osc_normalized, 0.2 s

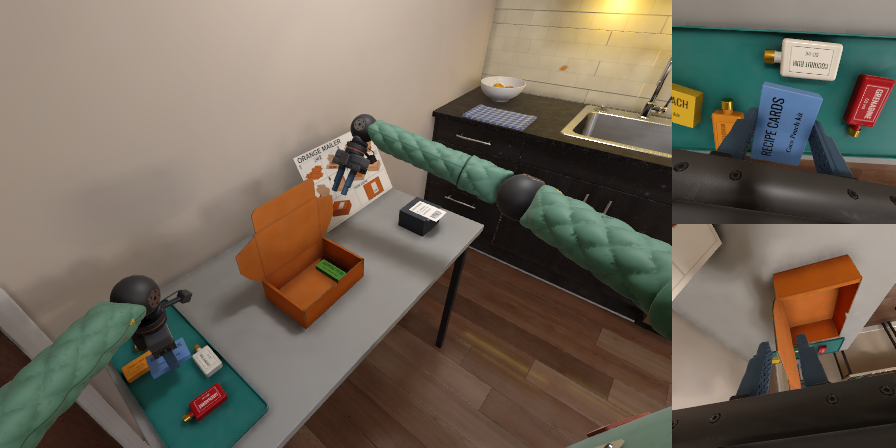R 999 -54 229, -25 56 -79, -91 -41 1, 29. L 724 528 89, 1 0 -100, -97 -23 -1, 57. Base. Camera 130 330 816, 73 -31 -61, -41 -91 -4

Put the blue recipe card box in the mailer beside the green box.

[0.003, -0.004, -0.003, 0.000, 0.000, 0.000, 0.47, -0.013, -0.270, 0.084, 0.010, -0.008, -0.523, 0.14, 0.000, 0.000, -0.001]
